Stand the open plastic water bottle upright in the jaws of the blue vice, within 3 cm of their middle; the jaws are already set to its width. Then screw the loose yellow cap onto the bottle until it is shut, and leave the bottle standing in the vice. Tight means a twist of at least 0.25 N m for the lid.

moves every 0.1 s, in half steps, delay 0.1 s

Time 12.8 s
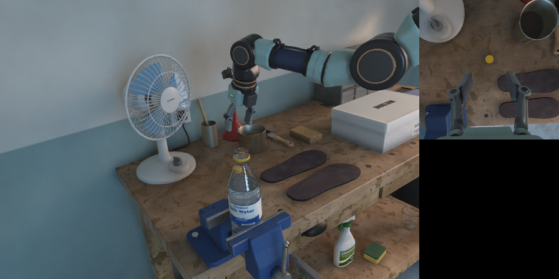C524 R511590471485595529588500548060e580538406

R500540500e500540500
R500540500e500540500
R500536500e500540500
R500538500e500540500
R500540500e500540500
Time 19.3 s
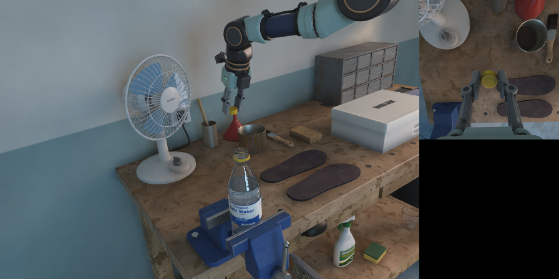C524 R508577477484595527586500550031e574504413

R500486500e497468502
Re500484500
R500498500
hold
hold
R500492476500494500500
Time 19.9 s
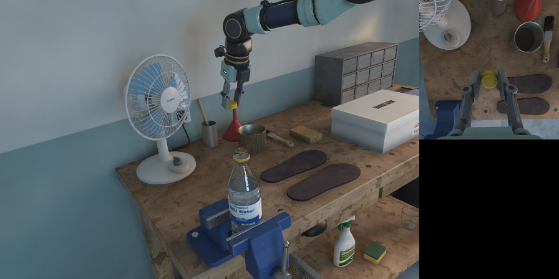C524 R508573477484595527586500550031e573498413

R499486447500490500500
R501484418500486500500
R498478408499482498500
R499478400499480498500
R498478401499480498500
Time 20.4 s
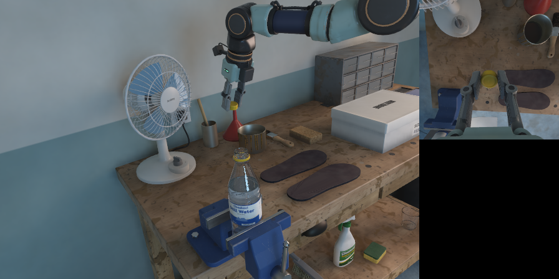C524 R507568459481595525580500561031e582515398

R499478400499480498500
R498476398497478500500
R500478397497478500500
R498478398499480498500
R498476398499480498500
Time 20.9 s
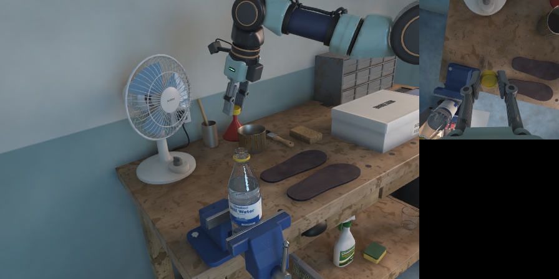C524 R507563435477595522568500573031e587523388

R498476401498480501500
R498478398498480501500
R498478398500480500500
R498478398500480500500
R499480400500480500500
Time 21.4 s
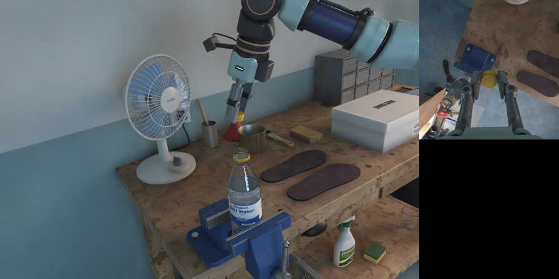C524 R507556405472595517552499585031e592528375

R499492402497484500500
R498504408497488500500
R498518428500492500500
R499524454500494500500
R500516480
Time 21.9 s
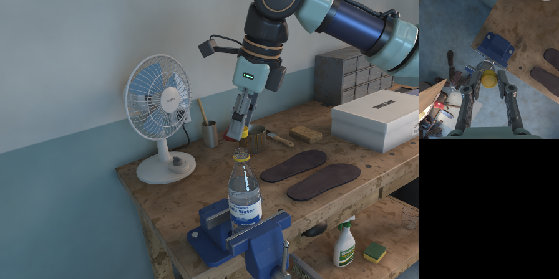C524 R507556382471595514542499591031e595529368

R500506493
R500502500
hold
hold
R498502501496500491500
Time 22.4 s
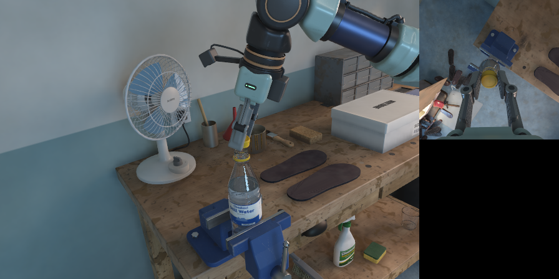C524 R507558380471595513541500591031e595530368

R498504501490500480500
R496504501490500475500
R497506500489500474500
R497504502488500477500
R498502504490500480500
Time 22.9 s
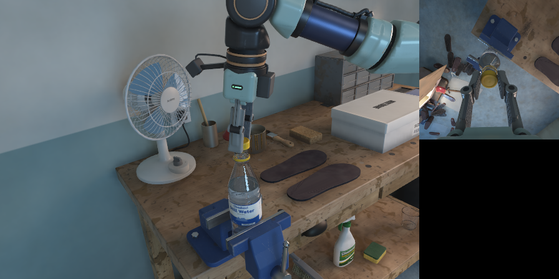C524 R506559380489599505541500591031e586525370

R498502501
R499502498498500497500
hold
R500500500500500500500
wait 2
R500504500500500500490
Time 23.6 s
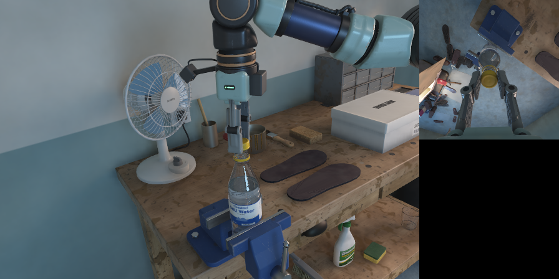C524 R506560380496600501541500591031e581522371

R500506500
R500508500
R500506500
R501506502
R500506500
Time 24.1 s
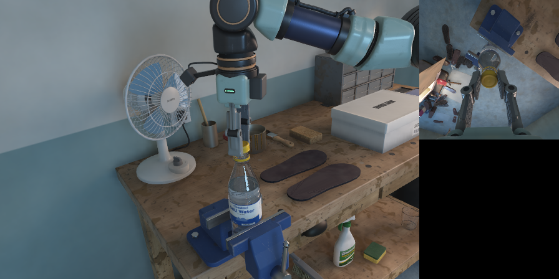C524 R506561381496600501541500591030e581522371

R500506500
R500506500
hold
hold
hold
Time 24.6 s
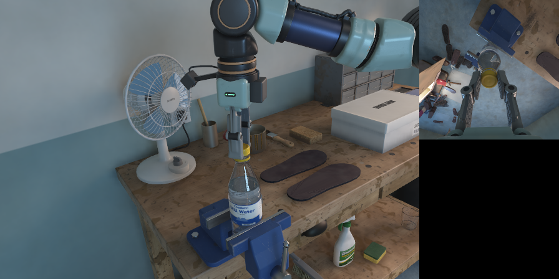C524 R506563381496600501541500591030e582522371

R500502500
R500502500500500500516
R500502500
hold
hold
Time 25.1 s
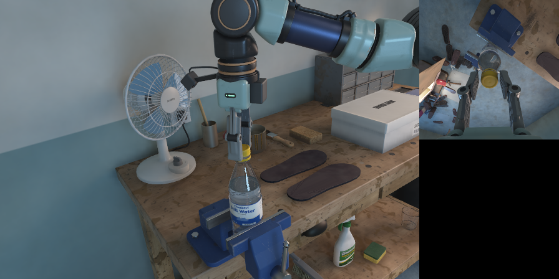C524 R506563381496600502541500591046e582523371

R500500500500498500500
R502498499499488496500
R503498498497480492500
R502498499498486494500
hold
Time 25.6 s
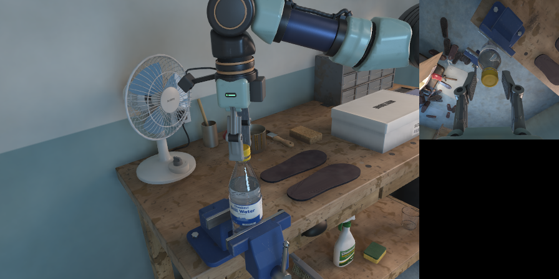C524 R506563380499600500532500595046e581522371

hold
R500500500500500500460
R500500500500500500460
R500500500500500500460
R500500500500500500464
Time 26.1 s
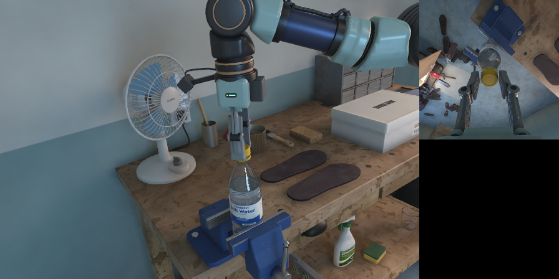C524 R506563380500600500531500595031e580521371

hold
hold
hold
R500502500
R500506500500508500500
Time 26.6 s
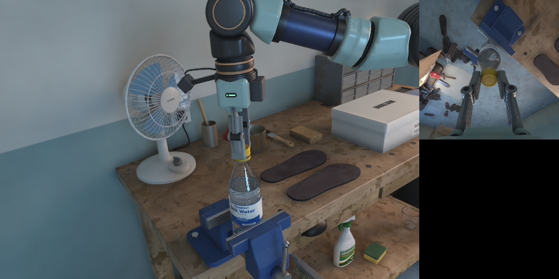C524 R506563380500600500531500595030e580521371

R502506499500546500500
R502508499500586500500
R502510499500604500500
R502510499500606500500
R504512499500610500500
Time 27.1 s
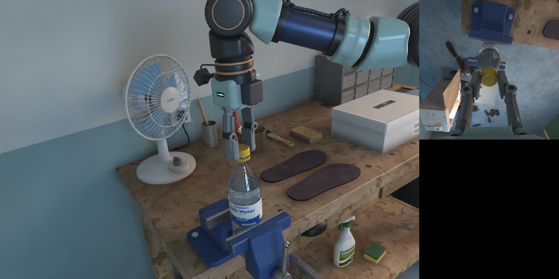C524 R506563380501600500586499550030e580521371

R504512499498610501500
R503514498500610500500
R503514498500612500500
R503516498500608500500
R504516499500608500500
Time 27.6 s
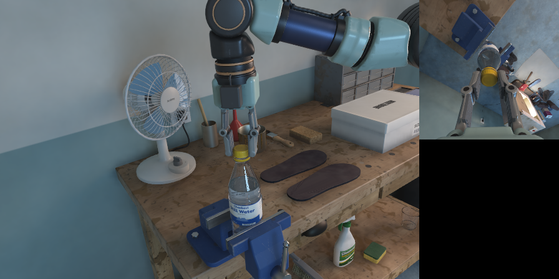C524 R506563380500600500588500452030e581522372

R503518498500608500500
R504518499500608500500
R504520499500610500500
R504520499500608500500
R504522499500610500500
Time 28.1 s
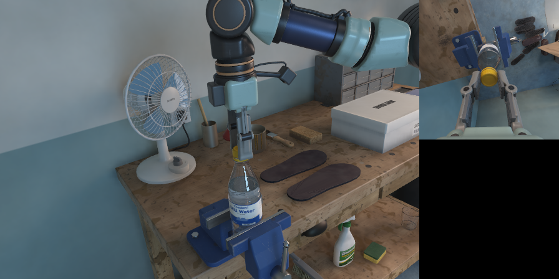C524 R506563380500600500505500400030e581522372

R504522499500608500500
R504522499500610500500
R504522502500610500500
R504522502500610500500
R504522502500610500500
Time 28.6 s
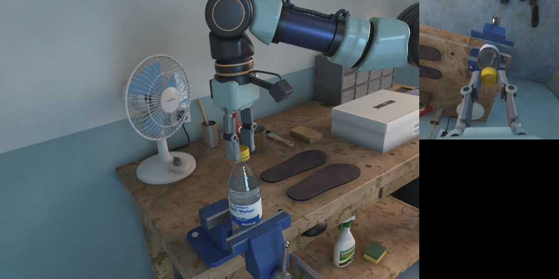C524 R506564381500600500424500435030e580521372

R502522503501608502500
R503522505501610502500
R505522504500608500500
R505522504500610500500
R507522503502610499500
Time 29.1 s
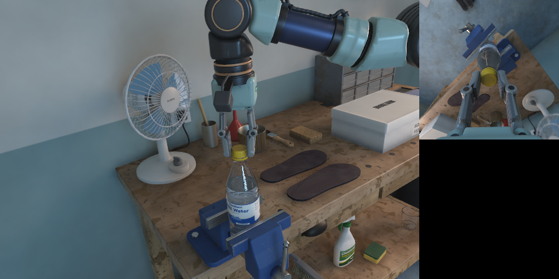C524 R505564381499600500408499539030e580521372

R508522501500612497500
R510520503499610498500
R510520503500608500500
R508520504502584499500
R507520503500554497500
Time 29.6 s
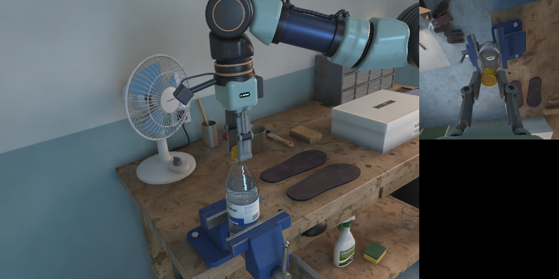C524 R505564381499600500472500596030e581522372

R507520503500534497500
R508520504502522499500
R508520504502514499500
hold
hold
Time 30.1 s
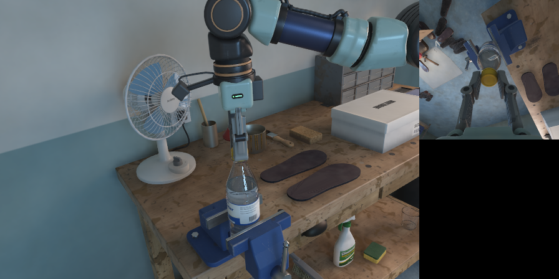C524 R505564381500600500494500600030e580521372

R503512500
R498504497502502499522
R496502498
hold
hold
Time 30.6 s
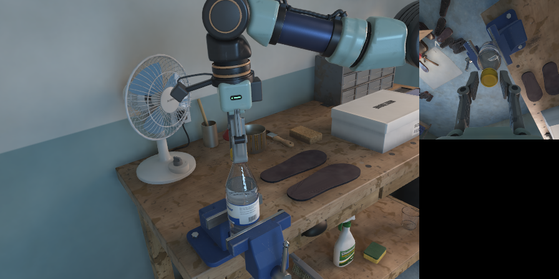C524 R505564381500600500495500600051e579521372

hold
hold
hold
hold
R500484500500494507511
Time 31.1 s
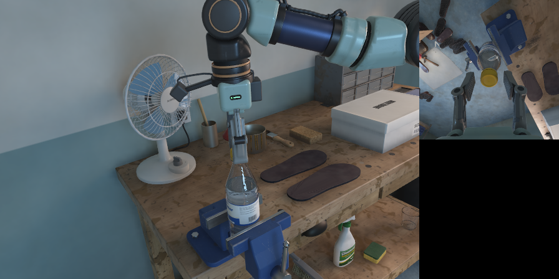C524 R505564380500600500495500600052e579521372

R500466500500490514521
R509456499502486520500
R520448498506484525515
R532448497507484527500
R535452494506484525500
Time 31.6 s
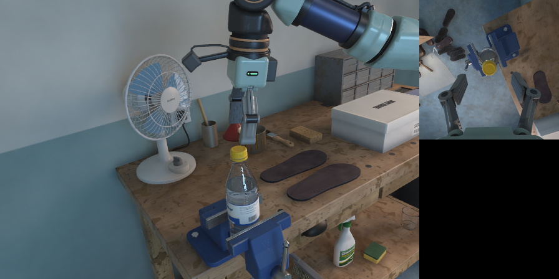C524 R509551380480598503483494598078e590527370

R531462495505488521500
R523472498503492515500
R512486499503496508500
R504496499501498502503
hold
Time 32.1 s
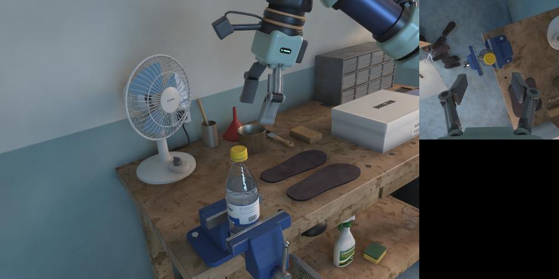C524 R514545379468595504477488597079e597530369

hold
hold
hold
hold
hold
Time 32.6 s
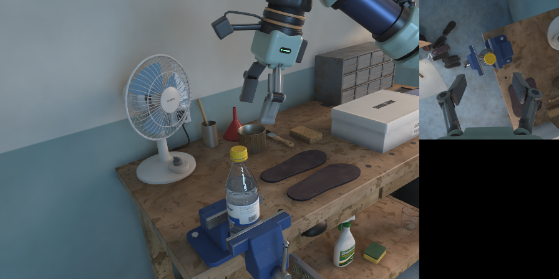C524 R514545379468595504477488597080e597530370

hold
hold
hold
hold
hold
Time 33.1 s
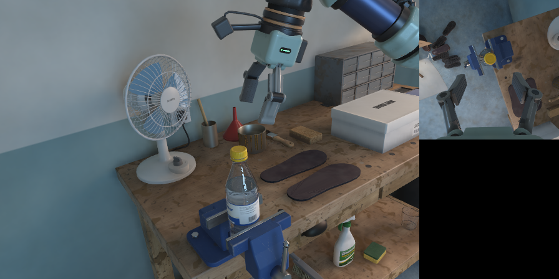C524 R514545379468595504477488597080e597530370

done
